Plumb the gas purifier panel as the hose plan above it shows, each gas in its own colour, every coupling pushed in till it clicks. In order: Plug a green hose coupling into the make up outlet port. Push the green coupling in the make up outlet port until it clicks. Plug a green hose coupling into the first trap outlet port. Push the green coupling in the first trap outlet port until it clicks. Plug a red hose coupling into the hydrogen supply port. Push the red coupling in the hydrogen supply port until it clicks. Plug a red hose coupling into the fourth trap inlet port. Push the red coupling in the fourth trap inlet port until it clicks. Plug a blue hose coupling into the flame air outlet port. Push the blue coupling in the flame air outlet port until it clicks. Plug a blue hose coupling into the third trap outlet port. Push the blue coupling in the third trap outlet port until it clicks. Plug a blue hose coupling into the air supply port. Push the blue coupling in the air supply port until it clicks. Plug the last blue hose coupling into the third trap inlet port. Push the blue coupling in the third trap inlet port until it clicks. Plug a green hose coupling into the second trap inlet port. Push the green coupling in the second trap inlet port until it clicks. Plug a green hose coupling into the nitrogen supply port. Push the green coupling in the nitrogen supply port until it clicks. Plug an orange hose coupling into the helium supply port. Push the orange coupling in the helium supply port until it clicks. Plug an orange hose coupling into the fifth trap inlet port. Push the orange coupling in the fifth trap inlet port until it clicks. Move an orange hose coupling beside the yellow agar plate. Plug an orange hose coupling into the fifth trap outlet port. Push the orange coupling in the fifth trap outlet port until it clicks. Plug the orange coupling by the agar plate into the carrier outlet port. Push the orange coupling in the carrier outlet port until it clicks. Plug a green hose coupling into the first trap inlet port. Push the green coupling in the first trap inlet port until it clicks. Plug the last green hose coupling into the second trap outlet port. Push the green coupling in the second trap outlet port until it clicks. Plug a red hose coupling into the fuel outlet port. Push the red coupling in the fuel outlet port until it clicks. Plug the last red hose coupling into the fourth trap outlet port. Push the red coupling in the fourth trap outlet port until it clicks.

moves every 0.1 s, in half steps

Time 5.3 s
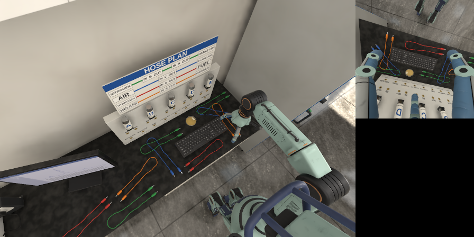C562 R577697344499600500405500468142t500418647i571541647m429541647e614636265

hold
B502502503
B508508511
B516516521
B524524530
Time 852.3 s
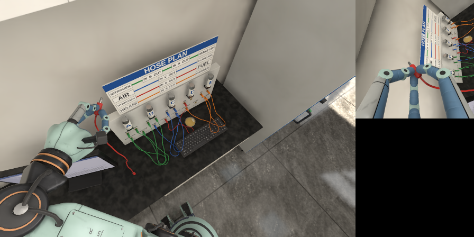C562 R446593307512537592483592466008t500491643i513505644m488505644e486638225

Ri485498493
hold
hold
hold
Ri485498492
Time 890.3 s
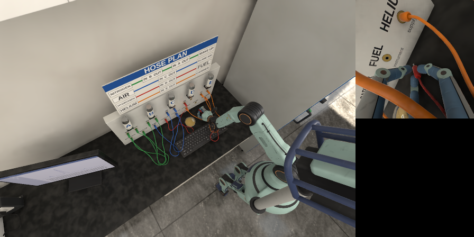C562 R552797428464552578522586453015t500484644i513507645m486507645e598685357

Rt500505498i491496495m509496495
Rt500505499i490496496m510496496
Ri490497496
hold
hold
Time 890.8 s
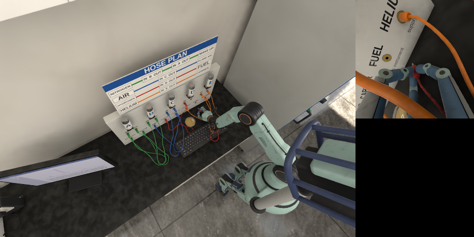C562 R552797428464552578522586453009t500490643i513504644m487504644e598685357

Rm510498495
hold
hold
hold
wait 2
R500496500
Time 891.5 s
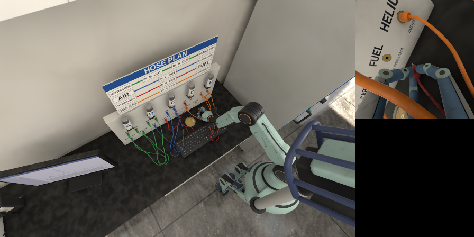C562 R552797428464552578522586453009t500490643i513504644m487504644e598685357

R502490500
R502478498498498494500
R502468496496496488500
R502460496496496488500
R502462498496496488500t500503499i489497495m511497495
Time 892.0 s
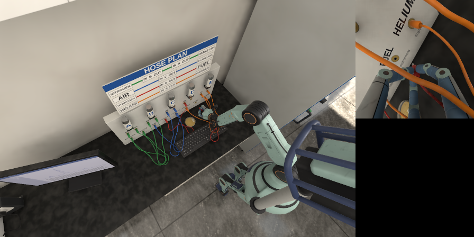C562 R552790427466556575529583452009t500490643i513504644m487504644e600678354

R500474498
R500488500
Ri488497495
Rm512497495
hold
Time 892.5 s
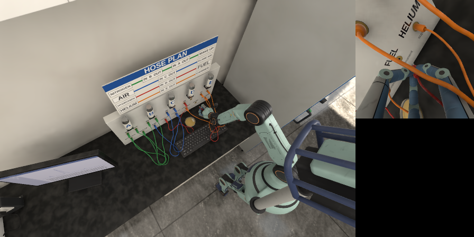C562 R552787427466557575531582452008t500491643i512504645m487504644e602674352

Rt500503499
R500500500502500498500
R498500498506498498500m512496495
R496500498512494496500
R496498498520492494500i487496494
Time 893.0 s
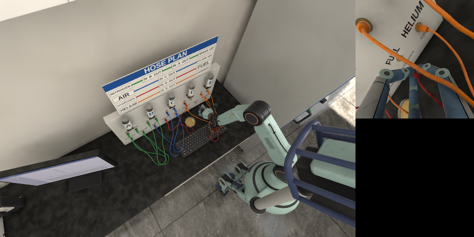C562 R552787427466553578535584458008t500491643i513504645m487504645e601675352

R494498498524492494500t500504498m513496494
R494498498526492494500
R494498500526492492500
R496500500526492492500
R496500498526492494500
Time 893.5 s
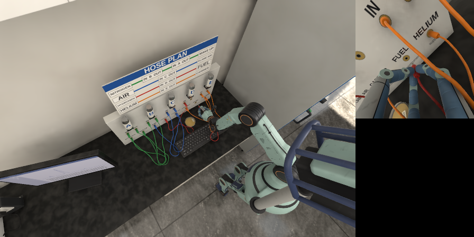C562 R550786427463536585543588482008t500491643i512503645m487504645e597681354

R496500498526492494500
R496498498524492492500
R496498498520492494500
R496500500514494496500
R498502500508498498500
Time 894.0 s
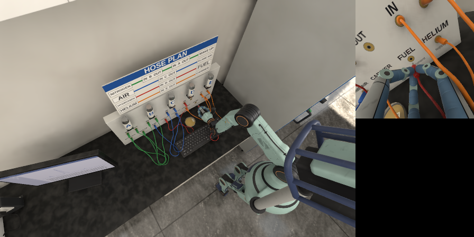C562 R549785427459523588549587500008t500491643i512503645m487504645e594688356

R500500500
hold
hold
hold
R492498514500498500500t500505497i485495492m515495492
R484498528498496498500t500506497
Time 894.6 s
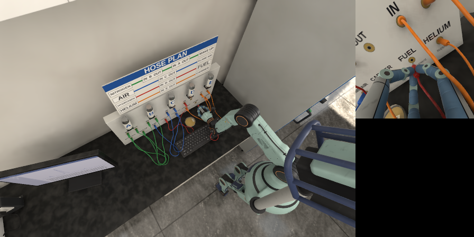C562 R548785429458522588549587501007t500491643i512503645m487504645e594689356

R486500524
R492500514
R494500508
R496500506m516495492
R498500504
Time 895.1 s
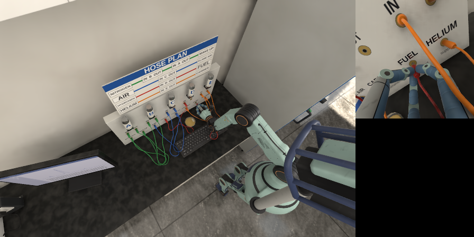C562 R546785432458523588550587501007t500491643i512503645m487504645e595689357

R498500502
R498500502
hold
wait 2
Rt500508496i482493490m518493490
R498500504i481493489m519493489
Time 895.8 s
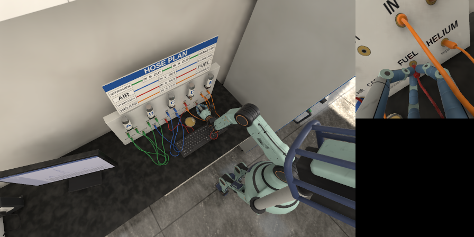C562 R546785432458523587550587501007t500491643i512503645m487504645e595689357

R496500508
R494500510
R494500512
R494500512
R494500510
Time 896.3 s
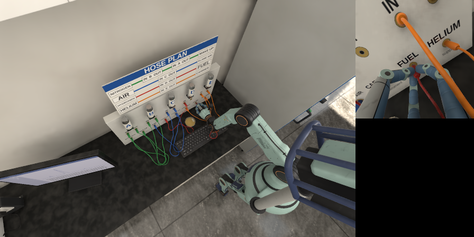C562 R545785434457523587550587501006t500492643i512503645m487504645e595690358

hold
R498500506
hold
hold
R500500502t500506497i485494492m515495492
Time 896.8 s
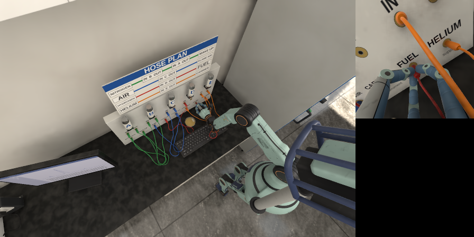C562 R545785434457523587550587501006t500492643i512503645m487504645e595691358

R502500498t500502499i495498498m505498498
R502500496t500499500i501501500m499500500
R504498496498500500500t500497500i502502500m497502500
R504496492492506494500t500496500i503502500
R502496490484510488500t500497500
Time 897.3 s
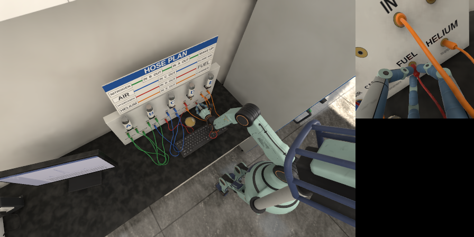C562 R545785433461528587552585496013t500488643i515505645m484505645e595688357

R502496490478512486500
R502494492478514486500t500497501i501502500m499502500
R502494492478514486500t500495502i501503501m499503501
R502496492478514486500t500494503i501503501m499503501
R502496492478514486500i501503501m499503501
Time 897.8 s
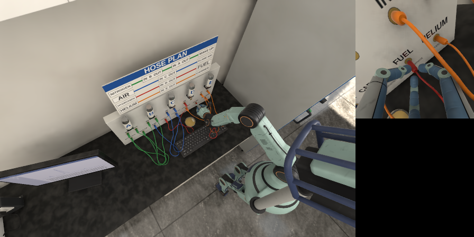C562 R547785431476550583560575472020t500482646i517508646m483508646e595680351

R500496492480512486500t500497501
R500498494486508492500
hold
hold
Rt500504500i496498500m503498500
hold
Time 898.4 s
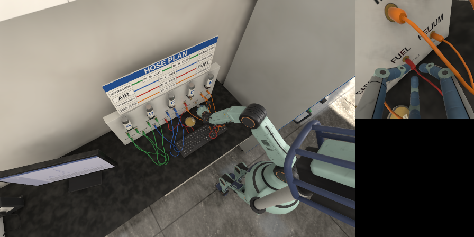C562 R547785430483557580562569464022t500481646i516509647m483510646e596677349

Rt500504500i496498500m504498500
Rt500504500i496498500m504498500
Rt500504500i496498500m504498500
Rt500504500i496497500m504498500
Rt500504500i496497500m504498500
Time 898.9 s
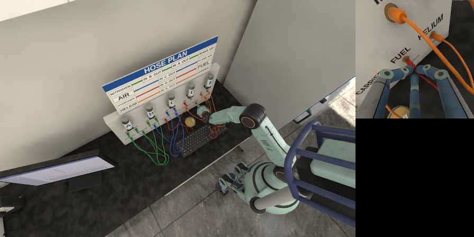C562 R547785430483557580562569464009t500488646i510506647m489506646e596677349

Rt500504500i496497500m504498500
Rt500504500i495497500m504498500
Rt500504500i495497500m504498500
Rt500504500i494497499m505497499
Rt500505500i493496499m506497499
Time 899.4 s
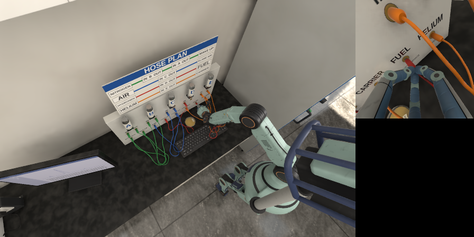C562 R547785429483557580562569464001t500492647i507504648m492505648e596677349

R498498502t500506500m506496499
R492496508t500507499m507496499
R488496514t500504498i493496496m505496497
R486496518t500509495i487491492m511492493
R484494520t500510495i487490492m512492493
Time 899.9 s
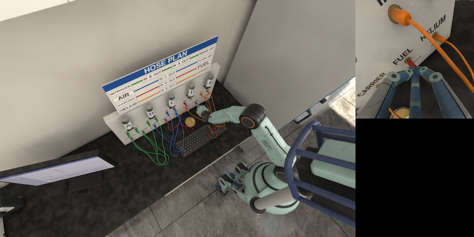C562 R545784431483558580562569463000t500495648i506506650m493506649e595677349

R482492522i487489492
R482494524
R484498524m512489492
R488498520
hold
